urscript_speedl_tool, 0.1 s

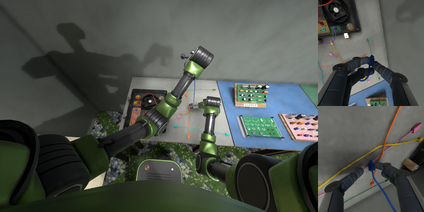R 280 775 467, -47 80 37, -88 -42 -21, 32, tips 0 -26 145, 12 16 147, -12 31 146. L 189 486 559, -6 94 34, 35 -30 89, 0, tips 0 10 146, 12 -11 144, -12 1 138. Base. Camera 802, 0 85 52, 100 0 0

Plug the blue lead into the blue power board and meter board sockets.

speedl(in_tool([0.000, 0.000, 0.000, 0.00, 0.00, 0.00]), a=5) # right
rq_move(190) # right
set_thumb([0.000, 0.000, 0.000]) # right
set_index([0.000, 0.000, 0.000]) # right
set_middle([0.000, 0.000, 0.000]) # right
speedl(in_tool([0.000, 0.000, 0.000, 0.00, 0.00, 0.00]), a=5) # left
rq_move(255) # left
set_thumb([0.000, 0.000, 0.000]) # left
set_index([0.000, 0.000, 0.000]) # left
set_middle([0.000, 0.000, 0.000]) # left
set_base([0.000, 0.000, 0.00])
